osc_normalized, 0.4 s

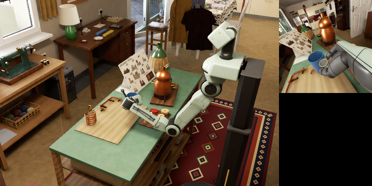R 675 -145 136, 64 -46 -62, -59 -81 -1, 18, tips 20 29 149, 21 79 151, 8 53 77, -14 50 68. Base. Camera -153 1449 1314, 37 -77 -52, -90 -44 1

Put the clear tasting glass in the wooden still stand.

[-0.314, -0.280, 0.414, -0.007, 0.007, 0.053, 0.95, 0.000, 0.000, 0.000, 0.000, 0.000, 0.000, 0.000, 0.000, 0.000, 0.000, 0.006, -0.002, 0.000, 0.000, 0.000]
